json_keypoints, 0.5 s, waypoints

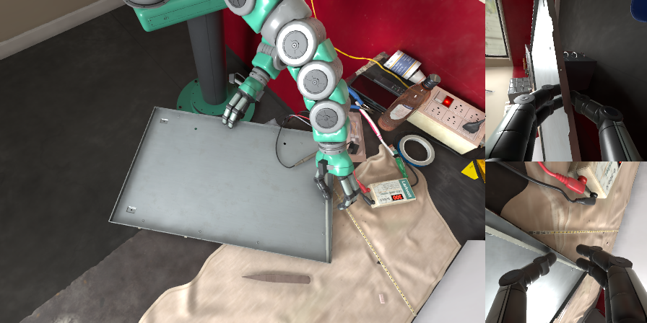R 956 -39 799, 64 -6 -76, 76 21 62, 29, tips 0 -23 145, 12 23 146, -12 23 146. L 608 -173 769, 37 -80 -47, -20 42 -89, 1, tips 0 10 144, 12 -8 146, -12 -8 146. Camera 978 -338 1395, -34 20 -92, 46 89 2
{"right": {"points": [878.7, -32.0, 890.7, 937.5, -43.9, 783.9, 974.4, -33.8, 814.3], "thumb": [0.0, -23.1, 145.4], "index": [11.5, 23.2, 146.4], "middle": [-11.5, 22.5, 146.4]}, "left": {"points": [563.4, -76.3, 824.8, 606.2, -168.2, 759.8, 610.3, -176.9, 778.2], "thumb": [0.0, 10.1, 144.5], "index": [11.5, -7.7, 146.2], "middle": [-11.5, -7.8, 146.1]}}

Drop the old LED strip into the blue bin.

{"right": {"points": [869.6, -44.2, 889.6, 927.9, -56.1, 782.4, 965.7, -45.8, 813.5], "thumb": [0.0, -24.9, 145.3], "index": [11.5, 23.4, 146.5], "middle": [-11.5, 22.9, 147.2]}, "left": {"points": [563.3, -76.4, 825.5, 606.1, -168.3, 760.5, 610.0, -176.8, 778.2], "thumb": [0.0, -2.6, 137.7], "index": [11.5, -1.4, 143.9], "middle": [-11.5, -0.6, 143.1]}}
